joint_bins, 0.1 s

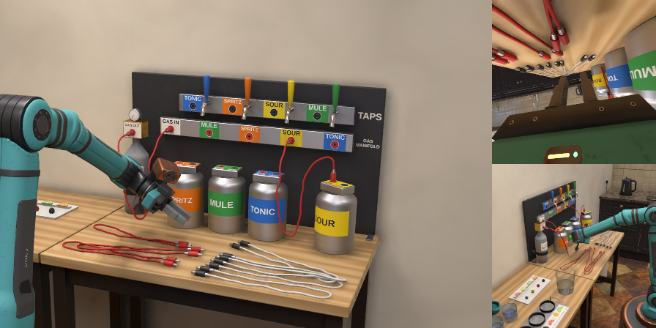R joints 15 6 114 -61 74 116, 602 -337 869, -21 -81 -54, 97 -25 0, 24. Camera -1212 -557 1493, 97 2 -24, 3 -100 3

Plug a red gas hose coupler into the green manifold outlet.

128 129 129 128 127 129 56
